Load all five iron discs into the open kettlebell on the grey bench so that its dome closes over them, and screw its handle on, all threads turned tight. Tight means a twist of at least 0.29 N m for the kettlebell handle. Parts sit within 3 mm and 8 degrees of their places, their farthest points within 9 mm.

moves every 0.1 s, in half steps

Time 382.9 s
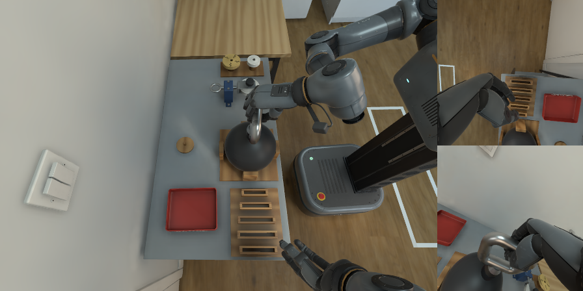C565 R519627327479598506407478529000t517542620i524553623m506551621r486558619e577630393 L532636246446557562462418543020t517471624i525435625m506435624r486435621e636577221

Rt500499500i500501500m500501500r500501500
R497504501501498498500m500502501r500502500
R497504501501496498500t500499500i500501500m500503501r500503500
R499502502499496497500t500499500i500502500m500503501r500503500 L500500500
R499500502498496499500t500494501i501507501m500509501r499506501
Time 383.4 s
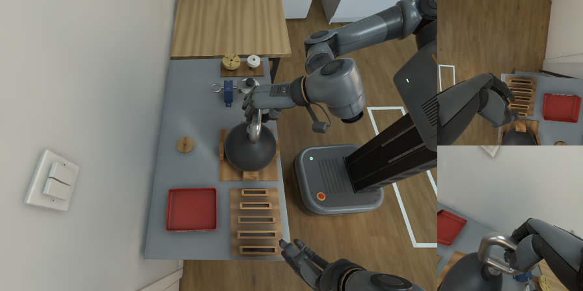C565 R518627328480598506406479527000t517539621i524555623m506554621r486561619e577630393 L531636246446557562462418543020t517471624i525435625m506435624r486435621e636577221

R500498500500494500500t500483502i501514501m500515502r499512501
R502498501500494500500t500473502i502519501m500521502r499516502e497494510
R502498501500496500500t500475502i502521501m500522502r498521501
R500498500500496500500t500481501i502519501m500518502r498518501
R500496500500496500500t500491501m500512501r499511500
